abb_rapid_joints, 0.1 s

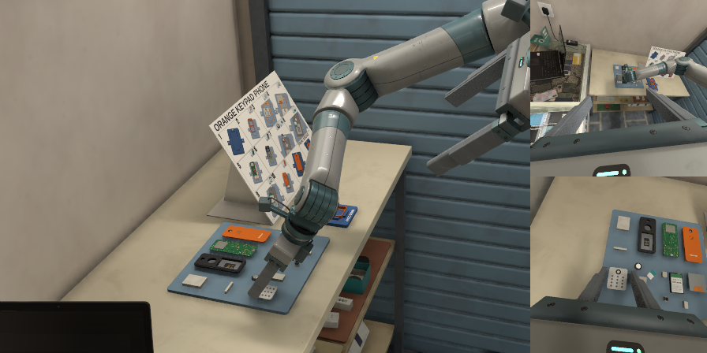R joints 65 33 -95 87 36 -79 -72, 708 -284 888, 40 -35 -85, -65 -76 1, 55. L joints 69 43 -32 134 -91 87 50, 515 111 1360, 38 -65 -66, -61 -71 35, 128. Torso joints 876. Base. Camera 996 878 1757, -24 -86 -46, -95 30 -8
T_ROB_R: MoveAbsJ [65.0,33.2,-95.0,87.3,36.5,-78.9,-72.5], vmax, fine, tool0;
T_ROB_R: g_MoveTo 55.3;
T_ROB_L: MoveAbsJ [69.0,43.5,-31.5,133.6,-91.3,87.5,49.7], vmax, fine, tool0;
T_ROB_L: g_MoveTo 128.0;
Set_torso [876.4];
Set_base [0.0,0.0,0.0];

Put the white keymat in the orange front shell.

T_ROB_R: MoveAbsJ [64.4,32.9,-95.1,86.5,36.0,-78.2,-72.3], vmax, fine, tool0;
